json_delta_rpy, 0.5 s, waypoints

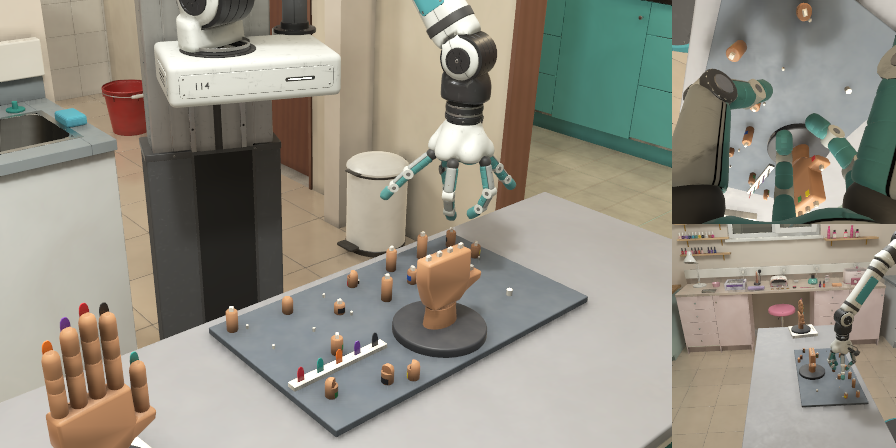R 476 314 142, 0 0 -100, 100 -9 0, 44, tips 0 -30 147, 113 -36 129, 18 24 146, -17 24 146, -113 -37 129. Base. Camera 1578 -270 685, -86 29 -43, 32 95 1

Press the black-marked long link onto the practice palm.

{"arm": {"position": {"x": -41.3, "y": 64.6, "z": -45.6}, "rotation": {"roll": 0.2, "pitch": -0.1, "yaw": -34.9}, "thumb": {"thumb_x": 0.0, "thumb_y": -0.5, "thumb_z": -0.5}, "index": {"index_x": -0.1, "index_y": 0.1, "index_z": 0.1}, "middle": {"middle_x": 0.3, "middle_y": 0.2, "middle_z": 0.1}, "ring": {"ring_x": -0.3, "ring_y": -0.2, "ring_z": -0.1}, "little": {"little_x": -0.1, "little_y": 0.0, "little_z": -0.1}}, "base": {"forward": 0.0, "left": -0.1, "turn_left": 0.0}}
